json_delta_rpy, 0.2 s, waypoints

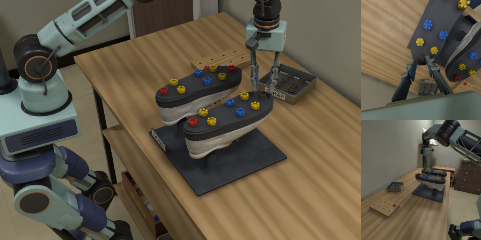R 588 -288 237, 1 0 -100, -78 63 0, 31. Base. Camera -14 -1314 1044, 26 74 -62, 93 -37 -6

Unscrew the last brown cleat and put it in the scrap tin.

{"arm": {"position": {"x": -1.0, "y": -0.1, "z": -11.0}}, "base": {"forward": -0.1, "left": -0.2, "turn_left": 0.0}}
